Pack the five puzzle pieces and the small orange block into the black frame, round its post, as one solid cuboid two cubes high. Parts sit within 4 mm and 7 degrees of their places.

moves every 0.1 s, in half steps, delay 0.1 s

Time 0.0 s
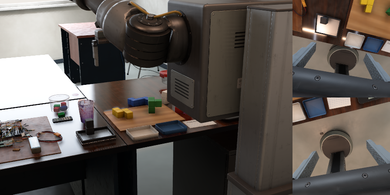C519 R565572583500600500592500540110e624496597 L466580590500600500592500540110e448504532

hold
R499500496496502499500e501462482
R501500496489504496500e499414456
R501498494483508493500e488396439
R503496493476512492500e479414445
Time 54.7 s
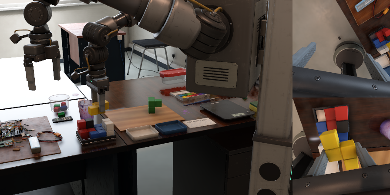C519 R450628586501600501457500590060e494535620 L419580523500600500541500591110e447494470

R500518500500510502500
hold
hold
hold
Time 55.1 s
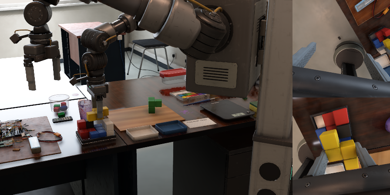C519 R450630586500600501461499592060e494537620 L419580523500600500541500591110e447494470

hold
R500504498
R500510498
R500520498
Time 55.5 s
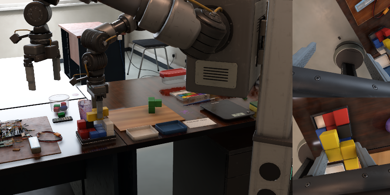C519 R450631586500600501461499592060e494538619 L419580523500600500541500591110e447494470

R500526500
R500530500
R500532502
R500528500
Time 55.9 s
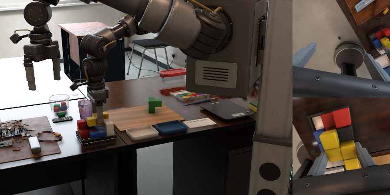C519 R450637586500600501461499592060e494542618 L419580523500600500541500591110e447494470

R502520500
R502512500
R500504500
hold
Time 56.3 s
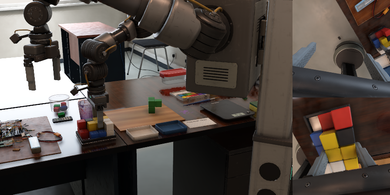C519 R450640586500600501461499592060e494545618 L419580523500600500541500591110e447494470

hold
R500500500500502500515
R500500500500502500509
hold
hold
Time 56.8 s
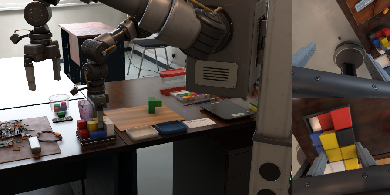C519 R450640586500600501462499592069e494545618 L419580523500600500541500591110e447494470

R502496500
R502484500
R500466502
R507446509
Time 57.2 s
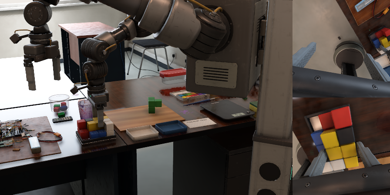C519 R450636586500600501462499592069e494542619 L419580523500600500541500591110e447494470

R522436521500498498500e510448539
R544442546500488500500
R566460569500478500504e537452593
R578476583498464500500e548460602
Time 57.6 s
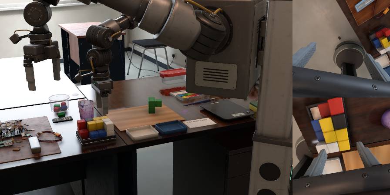C519 R458626594499600501454499589069e499532632 L419580523500600500541500591110e447494470

R581488586500454498507e554468601
R582496586500450498500e560478596
R582500584500450498504e562482587
R582500584500450498500
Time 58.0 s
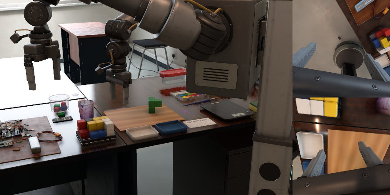C519 R475624612500600500427499569080e511527652 L419580523500600500541500591110e447494470

R582500584500450498503
R582500584500450498500
R580500584500452500500
R580500584500452500500e590488567
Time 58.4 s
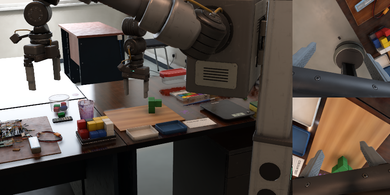C519 R493624631500600500406500535083e527525668 L419580523500600500541500591110e447494470

R580504581500452500500e590490559
R570508572502454500500
R558514560502458500500
R536522537500468498500
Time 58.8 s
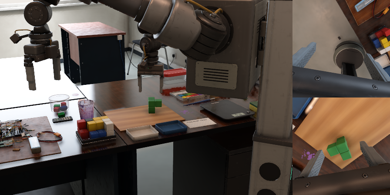C519 R506626644499600500400499507083e544524679 L419580523500600500541500591110e447494470

R517526518500480498500
R503518506e505518505
hold
R500500500
